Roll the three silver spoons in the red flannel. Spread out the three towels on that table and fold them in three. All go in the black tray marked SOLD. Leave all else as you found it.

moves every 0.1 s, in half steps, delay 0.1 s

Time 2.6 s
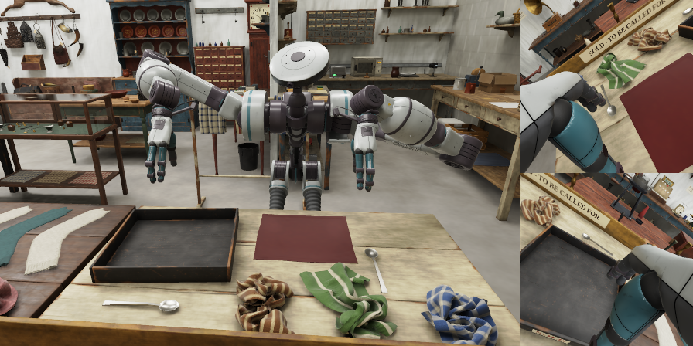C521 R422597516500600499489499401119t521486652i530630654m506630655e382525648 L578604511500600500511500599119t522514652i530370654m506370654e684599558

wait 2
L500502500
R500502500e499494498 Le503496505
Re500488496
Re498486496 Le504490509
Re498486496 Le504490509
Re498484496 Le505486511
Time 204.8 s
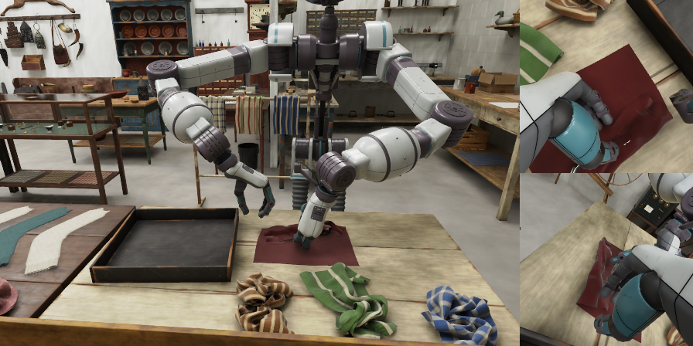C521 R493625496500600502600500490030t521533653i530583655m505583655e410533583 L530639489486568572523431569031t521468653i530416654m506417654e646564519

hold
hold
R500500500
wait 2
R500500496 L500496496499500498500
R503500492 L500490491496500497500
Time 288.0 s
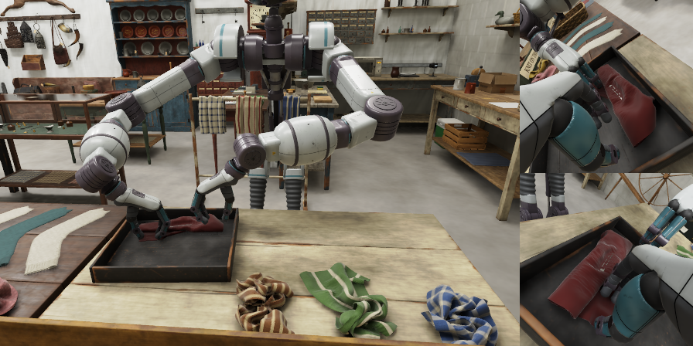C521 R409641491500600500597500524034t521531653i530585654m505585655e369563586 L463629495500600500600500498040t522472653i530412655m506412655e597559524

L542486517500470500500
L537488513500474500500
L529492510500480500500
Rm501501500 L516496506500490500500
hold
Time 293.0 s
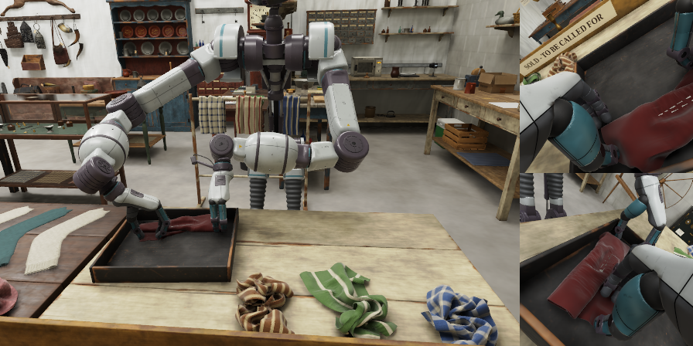C521 R409641491503600500597497524033t521532654i530585654m505585654e369564586 L464641505500600500490500599040t522472653i530412655m506412655e576594542

hold
Rt500502500i500499500m500498500
Rt500504500i500495500m500495500
R501504502
Rt500504500i500495500m500495500
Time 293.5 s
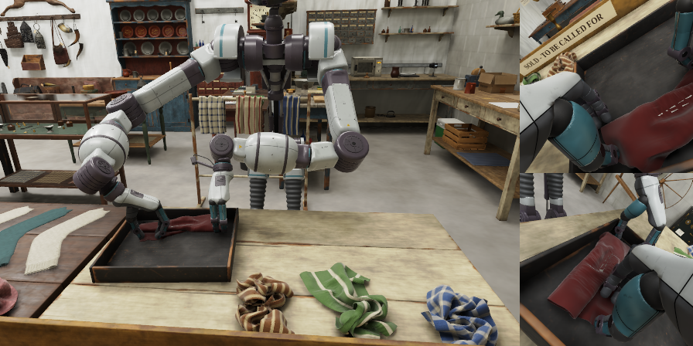C521 R409641491503600501597497524029t521533653i530583655m505582655e369564586 L464641505500600500490500599040t522472653i530412655m506412655e576594542

Rt500504500i500495500m500495500
Ri500495500m500495500
Rt500504500i500495500m500495500
Rt500504500i500495500m500495500
Rt500505500i500495500m500495500
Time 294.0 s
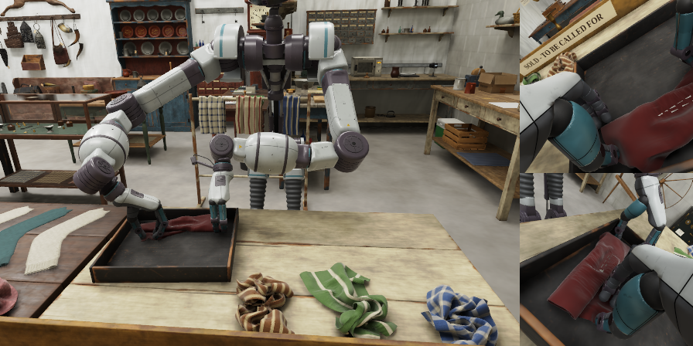C521 R409641491503600501597497524018t521537653i530575655m505575655e369564586 L464641505500600500490500599040t522472653i530412655m506412655e576594542

Rt500505500i500495500m500495500
Rt500505500i500495500m500495500
Rt500505500i500495500m500495500
Rt500506500i500494500m500494500
Rt500506500i500494500m500494500
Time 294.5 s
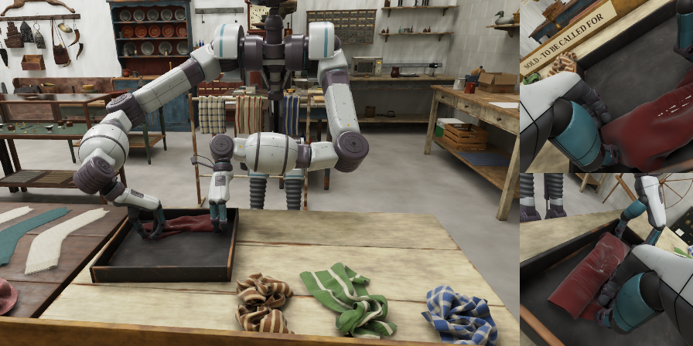C521 R409641491503600501597497524005t521542654i530568655m505567655e369564586 L464641505500600500490500599040t522472653i530412655m506412655e576594542

Rt500506500i500494500m500494500
Rt500507500i500495499
Rt500507500
Rt500508499
Rt501507498i500496499m501498499
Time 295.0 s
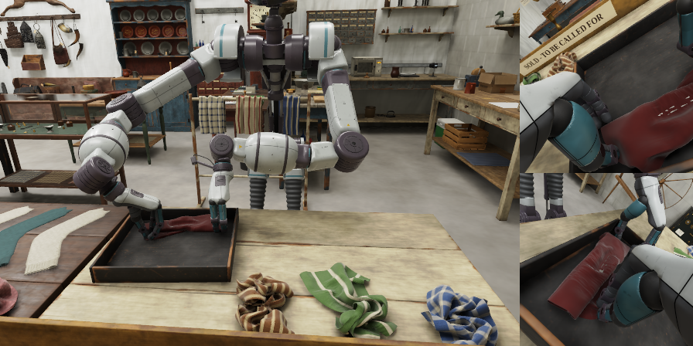C521 R409641491503600501597497524000t521548655i530562655m505561655e369564586 L464641505500600500490500599040t522472653i530412655m506412655e576594542

Rt501512496i500493497m501497498
Rt502517494i499489496m501495497
Rt502518494i499489496
hold
R502504499
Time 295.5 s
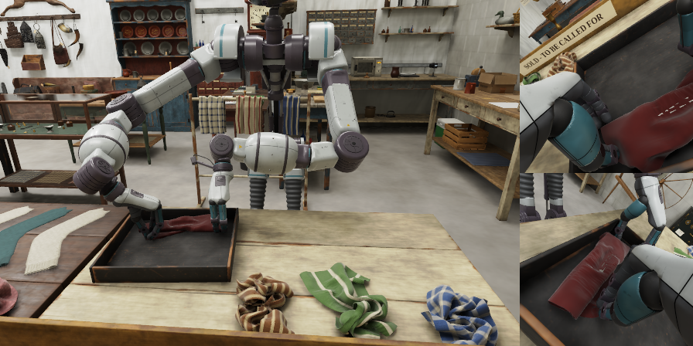C521 R409641491503600501597497524000t520550654i530562655m506559654e369564586 L464641505500600500490500599040t522472653i530412655m506412655e576594542

R503504501
R503504501
R503504501
hold
R504504500
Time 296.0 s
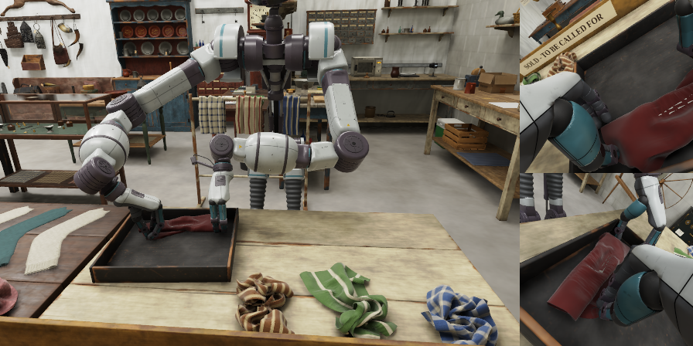C521 R410641491503600501597497524000t520550654i530561655m506559653e369564586 L464641505500600500490500599040t522472653i530412655m506412655e576594542

R505504502
hold
R503504501
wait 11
R503502501
R503500501 L499502498
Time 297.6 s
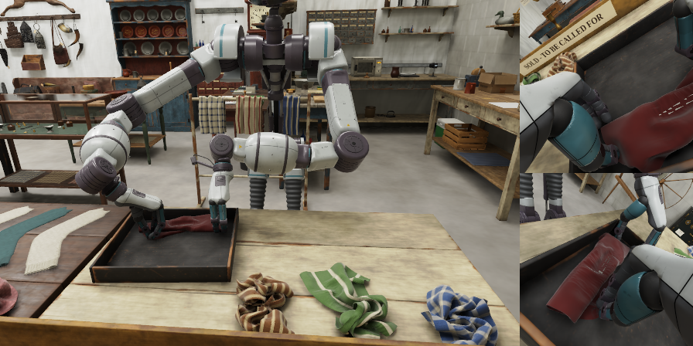C521 R411641491503600501597497524000t520550654i530561654m506559653e369564586 L464641505500600500490500599040t522472653i530412655m506412655e576594542

L500502496
R499498498500502500500 L499500494500502500500
R498498496500504500500 L499500489
R499498494500504500500 L499502485500504500500
R499500494500506500500 L499502480500504500500
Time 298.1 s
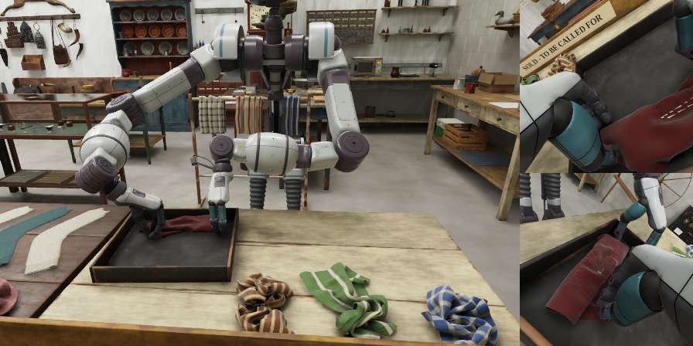C521 R411641491503600501597497522000t520550654i530561655m506559653e369564587 L463641503500600500491500600040t522472653i530412655m506412655e576593542

R498500492500508500500 L499500476500506500500
R498500492501508502500e497492499 L498500472500506500500e503484488
R500500491501510502500 L498500468500506500500
R499498489498510501500 L499500465500506500500
R498502492500510500500 L497502466500508500500
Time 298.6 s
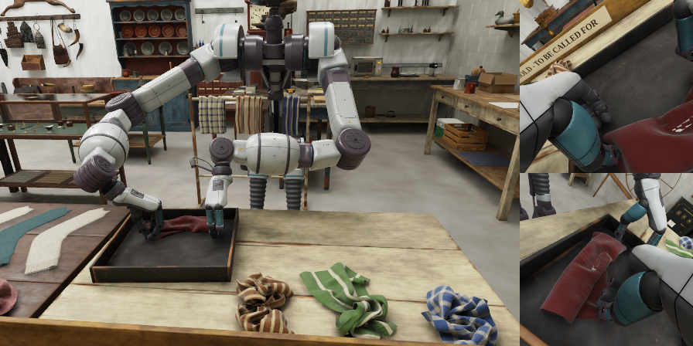C521 R411640489502600501599497514000t520550654i530561655m506559654e369563586 L463641495500600500496500600040t522473653i530412655m506412655e577590539

R497500490501512502500 L498500463498508501500
R498500487499512503500 L497498462498508501500
R498500487498512501500 L499500461500508500500e503482488
R499500489500512500500 L498500463501508502500e503482488
R497500490500512500500 L498500463501508502500
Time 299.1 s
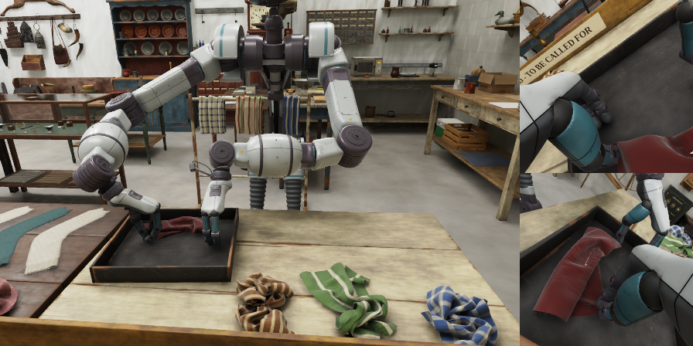C521 R410640486501600500600499504000t520550654i530561655m506559654e368563587 L462641485501600500504500600040t522473653i530412655m506412655e577587536

R497500490498510501500 L497502466500508500500
R497500490498510501500 L497498466498508501500
R499500489501510502500 L498500468498506501500
R500500491501508502500 L499500471500506500500
R500498491498508501500 L499500474500506500500
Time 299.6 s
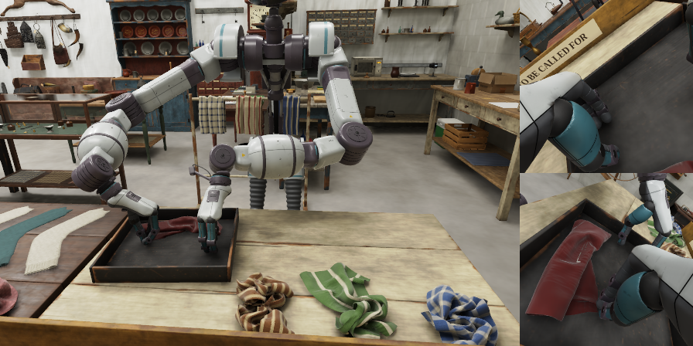C521 R409640483500600501600500494000t520550654i530561655m506559654e368563587 L461642476500600500511500599040t522473653i530412655m506412655e576584534

R497500495498506501500 L498500479
R498500496500504500500 L497500486498504501500
L498500492
R500500500500502500500 Le502494495
hold
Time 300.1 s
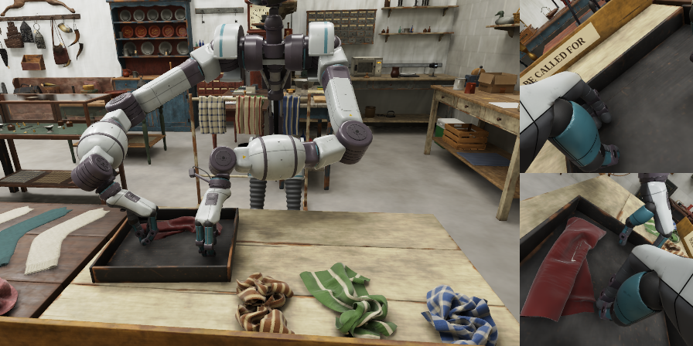C521 R409640482500600500599500490000t520550654i530561655m506559654e368563587 L461642472500600500514500599040t522473653i530412655m506412655e576582533

R500500500
Rt501501499i500503500m500505501
Rt501500499i500504500m499506501
hold
Rt501502499i500500499m499502500
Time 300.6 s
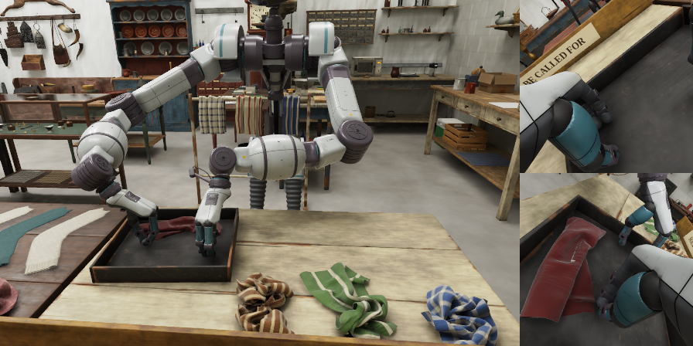C521 R409640482500600500599500489000t520550653i530565655m506563654e368563587 L460642472500600500514500599040t522473653i530412655m506412655e576582533

Rt501504499i500498500
R500498500t501503499i500499500 L500498500t500501500i500498500m500498500
R500492500500502500500t501493501i500508501m500510501 L501492502t500505500i500495500m500494500
R498484501500506500500t501477501i501522501m500518500 L502484504t500508500i500491500m500491500
R498480501500508500500t501475501i501530500m501531501 L500478504t500511500i500489500m500489500
R497478504500508500500t500475500i500523499m501523500 L500476504
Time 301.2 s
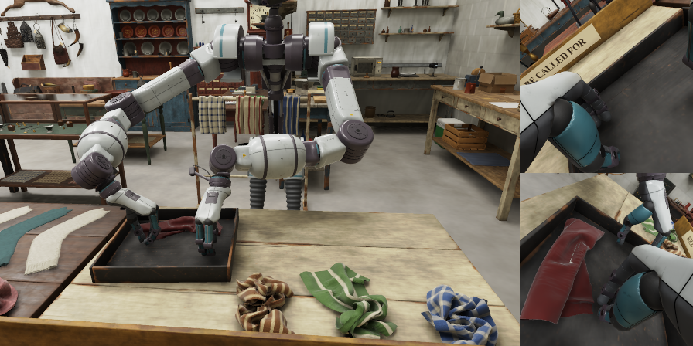C521 R409638481500600500599500487008t521544654i530573655m505572655e367563588 L461640472500600500514500599049t522476653i530407655m506407655e576581532

R499478503500508500500t500487499i499512499 L501476506
R498478501500510500500 L501478506
R499484503500512500500 L501482506
R497490504500514500500 L501488506
R498496505500514500500e486488518 L500494509
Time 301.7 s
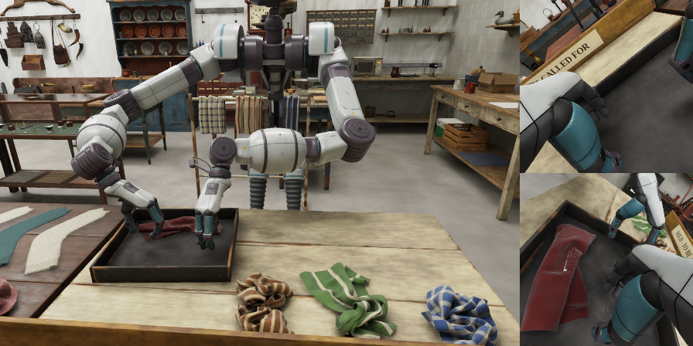C521 R409633482500600500598500479054t521521653i530595655m506595655e364560592 L461634474500600500514500599065t521484653i530399655m506399655e577580532

R496498506500516500500 L500498513500498500500
R495500507500520500500 L501500515
R495502513499524498500 L502502519502496499500e503502501
R494500516499528498500 L502500521e503502501
R493500517500530500500 L500500522500496500500e502504504
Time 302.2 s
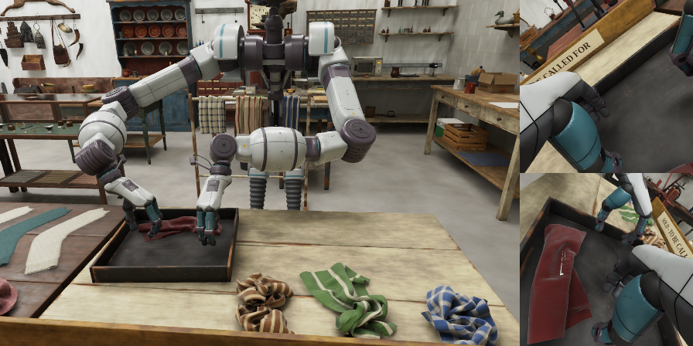C521 R408632484500600501593500464054t521521653i530595655m506595655e360558598 L461633477500600500513500599065t521484653i530399655m506399655e578580532

R495502518500532500500 L501502526500494500500
R494502519500534500500 L501500529500494500500
R493502521498534501500 L501500529500494500500
R493500521498536501500 L501500529500494500500
R493502523500536500500 L501500529500494500500
